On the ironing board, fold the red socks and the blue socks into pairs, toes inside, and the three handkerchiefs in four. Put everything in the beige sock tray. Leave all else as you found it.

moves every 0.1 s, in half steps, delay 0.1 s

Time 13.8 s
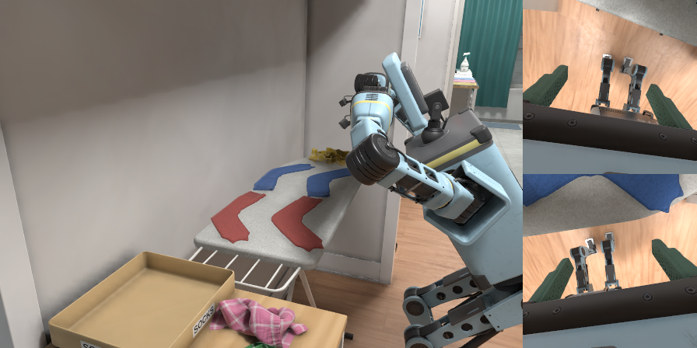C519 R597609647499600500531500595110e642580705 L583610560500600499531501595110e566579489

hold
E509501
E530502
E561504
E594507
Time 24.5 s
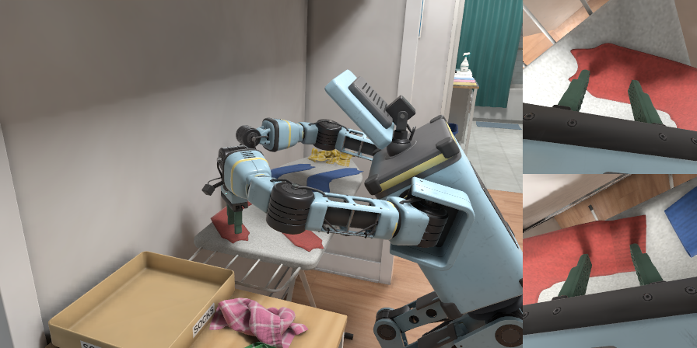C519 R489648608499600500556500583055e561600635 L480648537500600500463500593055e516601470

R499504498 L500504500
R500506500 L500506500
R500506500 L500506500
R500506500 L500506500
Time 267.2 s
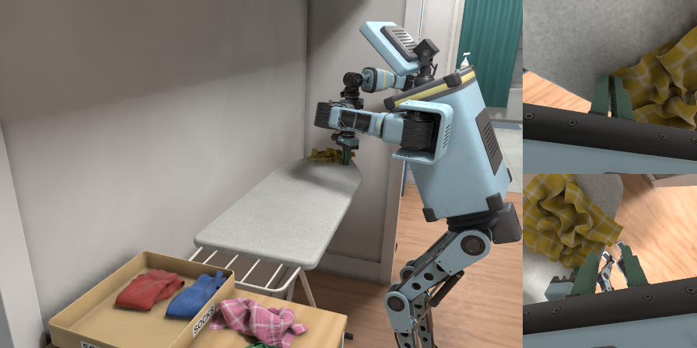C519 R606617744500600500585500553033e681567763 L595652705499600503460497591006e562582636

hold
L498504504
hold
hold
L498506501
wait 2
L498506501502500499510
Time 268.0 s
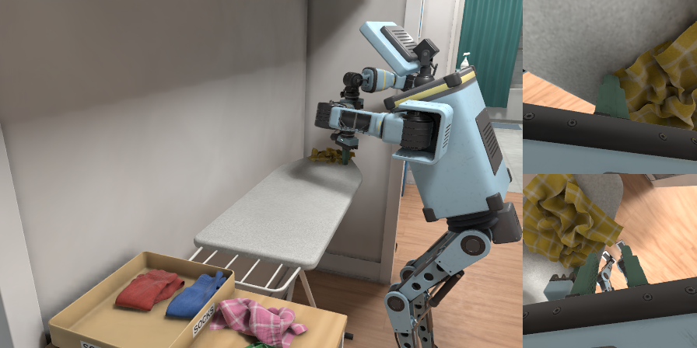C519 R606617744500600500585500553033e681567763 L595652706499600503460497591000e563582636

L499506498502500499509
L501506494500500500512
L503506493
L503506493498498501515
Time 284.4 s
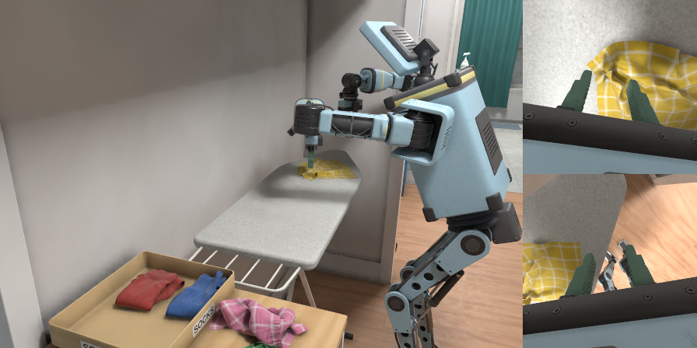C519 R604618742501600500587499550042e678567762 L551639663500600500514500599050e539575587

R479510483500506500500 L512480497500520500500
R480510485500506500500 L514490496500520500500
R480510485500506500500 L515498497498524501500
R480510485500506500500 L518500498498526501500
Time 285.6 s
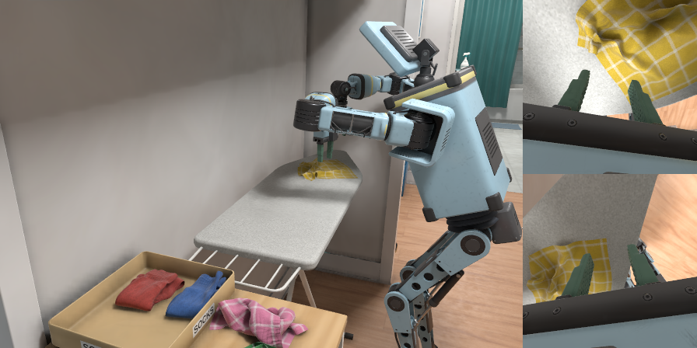C519 R589625731500600500593500536048e662569758 L566633662500600500570500571055e539572590

R481514486501506502505 L538500503500536500500
R483514485501506502500 L537500502500534500500
R484516487500508500506 L536500503500532500500
R484518487500508500500 L533500502500532500500
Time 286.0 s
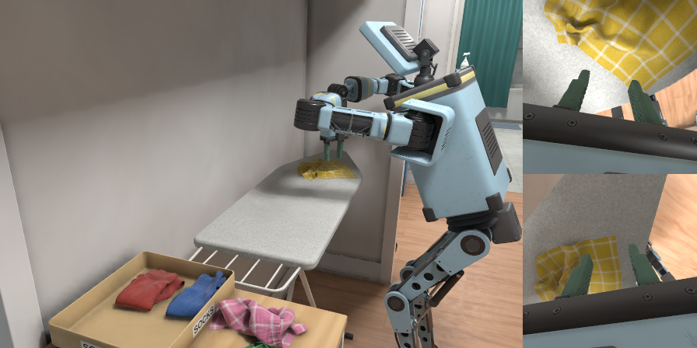C519 R585628728500600500595500531053e657570757 L574633663500600500587500550055e540573594

R484518487500506500500 L530502502500530500500
R487518487500506500500 L527504501500526500500
R488520489500506500500e486502493 L524508500500524500500
R489522491500504500500 L522514500500522500500
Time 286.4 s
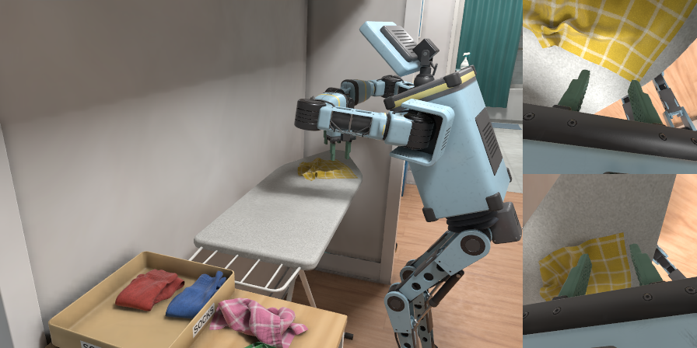C519 R582632725500600500597500526054e653572755 L581633663500600500596500529055e541573598

R491522489500504500500 L519522499500520500500e503504512
R492522491500504500500 L517524501500518500500
R493522493500504500500 L514522500500516500500
R496520493500504500500 L513522498500512500500
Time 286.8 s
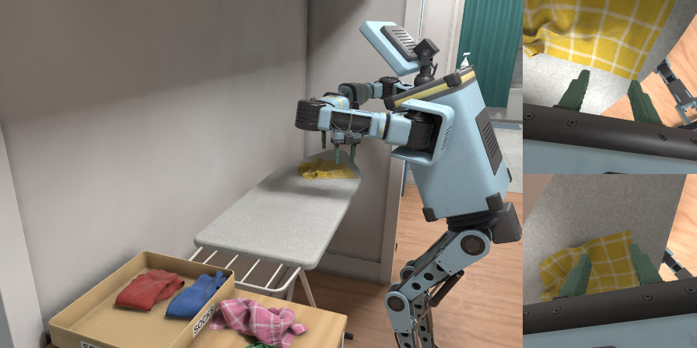C519 R580637723500600500597500523054e650573753 L585637663500600500599500513055e542574600

R496516493500504500500 L512520499500510500500
R494514494 L510518501500510500500
R494514494500502500500 L508514502500510500500
L506508501
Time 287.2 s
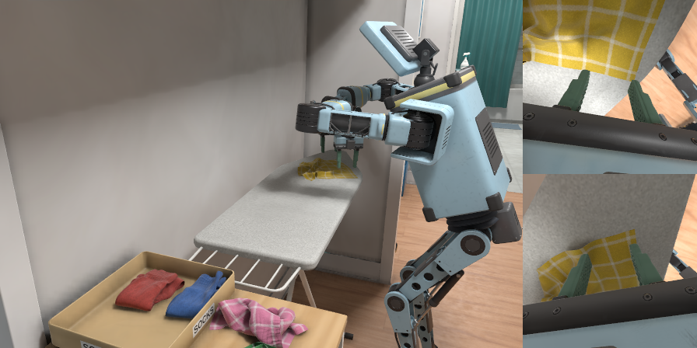C519 R579641722500600500598500520054e649575753 L588642663500600500600500504055e542577602

hold
hold
R500506500 L502508499
R502516499 L503516498
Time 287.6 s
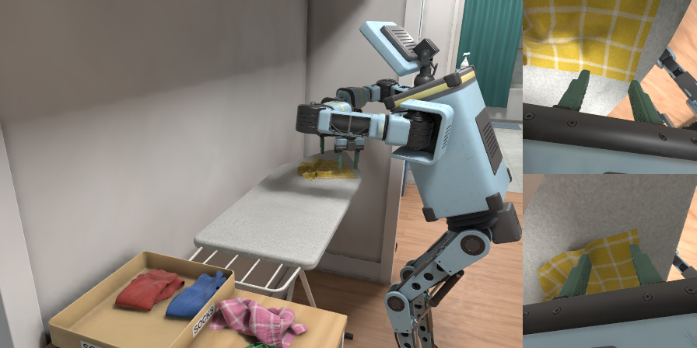C519 R578642721500600500598500519054e648576752 L589643663500600500600500502055e542578603

R503526501498500501500 L503526498
R504530499 L503530498
R504526499 L505526497
R503518501 L503518498
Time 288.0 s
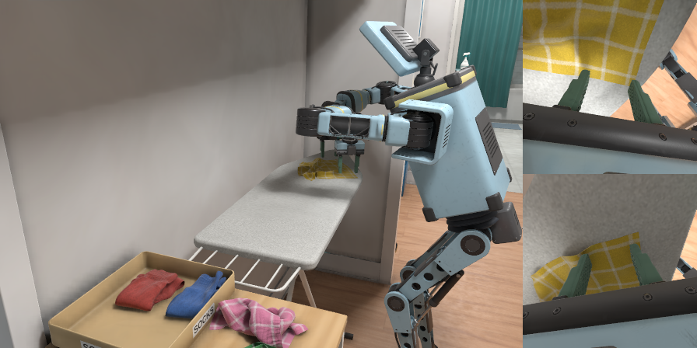C519 R579647721500600499598500519054e648578753 L590648663500600500600500502055e542581603

L502510499
hold
hold
hold
R500502500 L500502500
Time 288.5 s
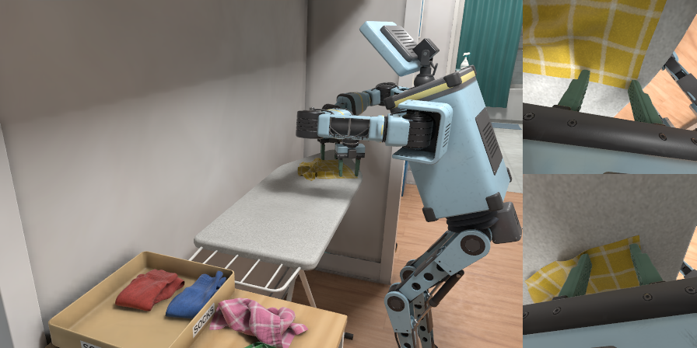C519 R579649721500600500598500519054e648580753 L590651662500600500600500502055e542583603

R500504500 L500504500
R500508500 L500506500
R500508500 L500506500
R500506500 L500506500
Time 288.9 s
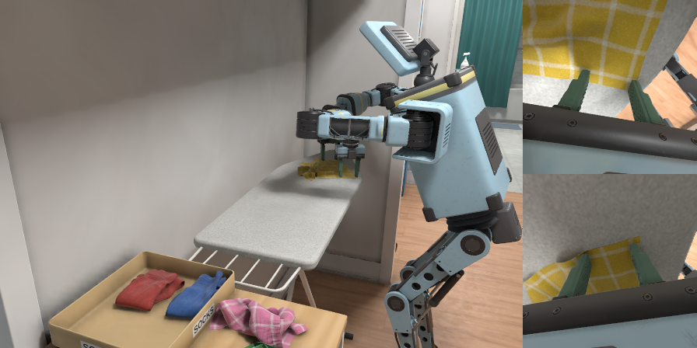C519 R579651721500600499598500519054e648580753 L590652662500600500600500502055e542583603

R500504500 L500506500
R500506500 L500506500
R498508501 L500506500
R500508500
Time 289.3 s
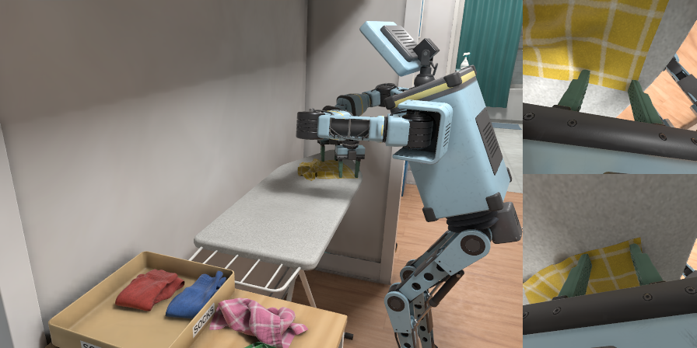C519 R579652721500600500598500519055e648581753 L590652662500600500600500502054e542584604

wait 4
R498506501
hold
hold
R497506499500500500494 L500506500500500500494
R494506499 L496506501
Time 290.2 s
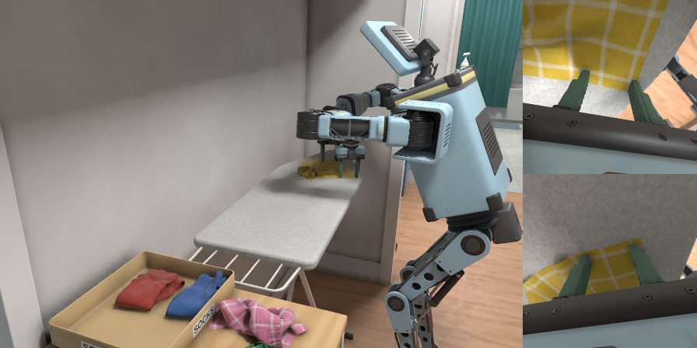C519 R579652721500600500598500519054e648581753 L590652662500600500600500502054e542584604

R493508500500500500490 L493506500500500500493
R493508500 L490506499
R492508498500500500490 L490506499500500500493
R492508498 L487506499
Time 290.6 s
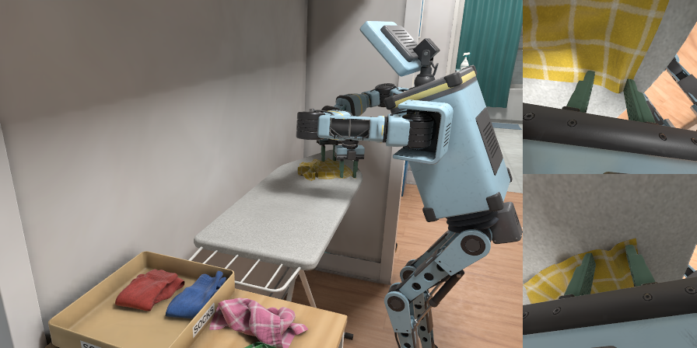C519 R578652721500600500598500519044e647581752 L590652662500600500600500502042e542584603

R492508498500500500494 L488506501500500500492
R490508499 L488508501
R492508498499500498493 L490506499500500500493
R492508498 L487506499
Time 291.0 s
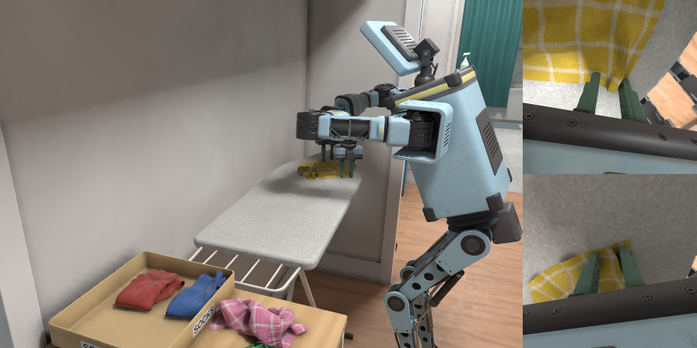C519 R577652721500600500598500519028e646581751 L588652662500600500600500502027e542584602

R492508498498500501493 L490508499498500501494
R491508497 L488508501
R492508498500500500494 L490506499500500500494
R492508498 L487506499
